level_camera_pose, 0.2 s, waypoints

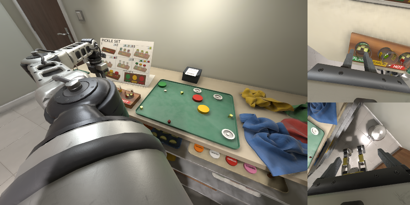R 367 124 -69, 0 100 0, 46 0 -89, 110. L -323 355 599, 0 100 0, 91 0 -41, 30. Base. Head 63 42. Camera 439, 0 67 75, 100 0 0
R592531233500600500546500411110 L419589400500600500591500459030 B500500500 E500500

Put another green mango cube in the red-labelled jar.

L420588400500600500591500458030 E499500
